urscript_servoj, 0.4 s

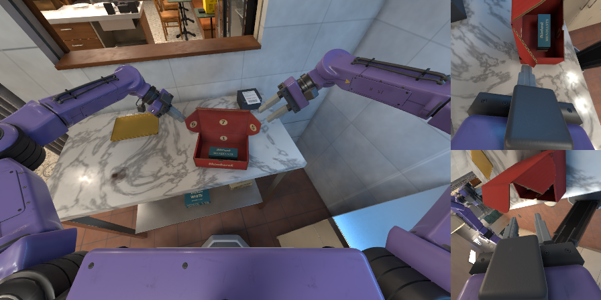R joints 129 47 48 90 6 -79 51, 522 -142 260, -11 73 -67, -25 -67 -69, 36. L joints 106 46 67 75 -13 -83 -64, 587 182 174, -5 -64 -77, -97 21 -11, 0. Torso joints 808. Base. Head 0 55. Camera 122 1 613, 57 0 -82, 0 -100 0
servoj([2.2592, 0.8254, 0.8452, 1.5775, 0.1043, -1.3726, 0.8928]) # right
rq_move(156) # right
servoj([1.8477, 0.7981, 1.1725, 1.3067, -0.2262, -1.4517, -1.1193]) # left
rq_move(255) # left
set_torso([0.808])
set_base([0.000, 0.000, 0.0000])
set_head([-0.0005, 0.9613])

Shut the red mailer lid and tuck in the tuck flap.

servoj([2.1151, 0.8421, 0.8469, 1.5495, 0.0799, -1.1053, 0.7422]) # right
rq_move(3) # right
servoj([1.8454, 0.7792, 1.1733, 1.2986, -0.2265, -1.4417, -1.1163]) # left
set_base([0.000, 0.000, -0.0001])
